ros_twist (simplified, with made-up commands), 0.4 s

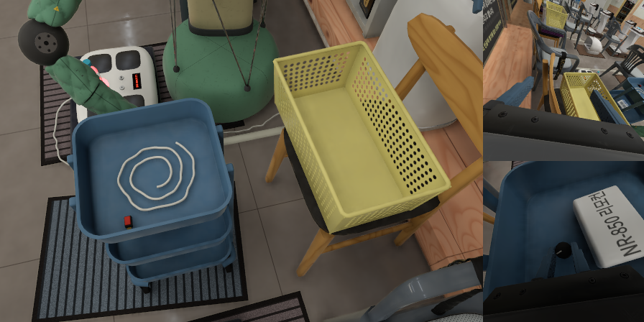R 748 -112 201, 68 15 -72, 22 -98 0, 29. L 568 630 892, 89 -14 -43, -11 -99 9, 110. Camera 1242 13 1471, -47 4 -88, 4 100 2

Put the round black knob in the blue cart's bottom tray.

right_twist: {linear: {x: 0.019, y: 0.006, z: -0.017}, angular: {x: 0.00, y: 0.00, z: 0.00}}
right_gripper: {position: 0.045}
left_twist: {linear: {x: -0.001, y: 0.000, z: 0.001}, angular: {x: 0.00, y: 0.00, z: 0.00}}
left_gripper: {position: 0.110}
